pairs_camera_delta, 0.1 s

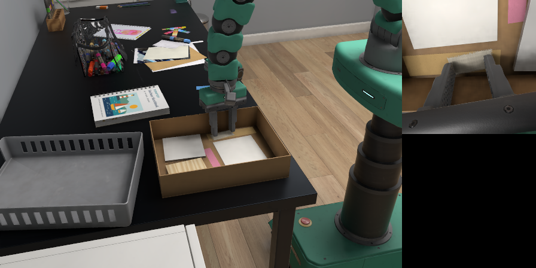R 58 -14 1051, 4 84 54, -92 24 -30, 40. Camera 1326, -4 -84 -55

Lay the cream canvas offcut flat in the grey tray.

position x=+1 y=+4 z=+4 rotation rx=+0.0 ry=+0.0 rz=+0.1
